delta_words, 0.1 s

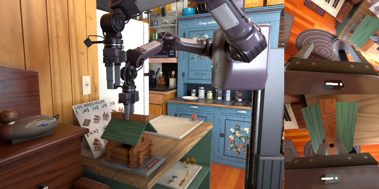R -63 265 1077, 0 100 1, 50 -1 87, 30. L -99 78 804, 0 100 0, 9 0 100, 110. Base. Camera 499, 0 14 99, 100 1 0

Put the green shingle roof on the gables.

R left 1 down 12 away 2 tipaway 0 close 29 L away 1 tipaway 0 B500500500
